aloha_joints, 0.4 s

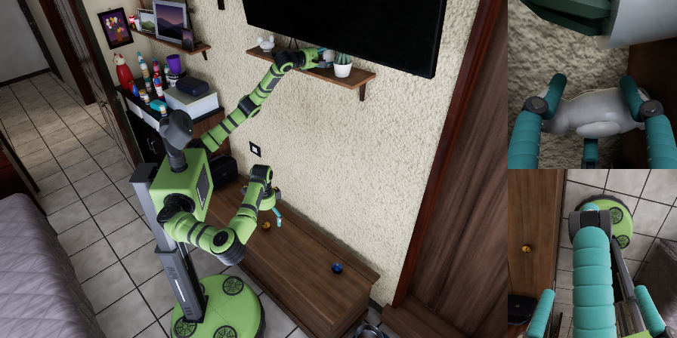R joints 106 40 -82 115 -70 101 -102, 391 -126 722, 0 0 -100, 0 -100 0, 102. L joints 118 32 -57 55 22 -78 153, 659 417 1146, 84 53 -12, 18 -48 -86, 59. Torso joints 797. Camera 523 -1013 1688, -13 77 -62, 99 9 -10
[2.057, 0.550, -0.991, 0.959, 0.381, -1.361, 2.671, 0.58, 1.858, 0.703, -1.435, 2.014, -1.230, 1.760, -1.783, 1.00, 0.797]

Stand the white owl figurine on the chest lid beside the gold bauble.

[2.048, 0.626, -0.962, 1.300, 0.400, -1.628, 2.739, 0.51, 1.858, 0.705, -1.435, 2.015, -1.229, 1.760, -1.782, 1.00, 0.797]
